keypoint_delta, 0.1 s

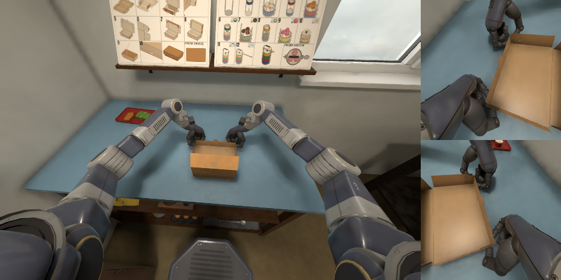R 124 563 457, -2 90 -43, -69 30 66, 10, tips 17 29 107, 18 65 108, 6 43 74, -10 40 66, -21 39 59. L -74 565 471, -4 91 -41, -75 -30 -59, 11, tips 17 -28 107, 17 -65 108, 6 -44 74, -9 -40 65, -21 -39 59. Base. Head 4 48. Camera 574, 0 74 67, 100 0 0

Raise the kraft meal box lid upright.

R499500500497501503503499497t501501500i500499499m500500500r500500500l500500500 L503501502503499499497496492t501499500i500500500m500500499r500500500l500500500 B500500500
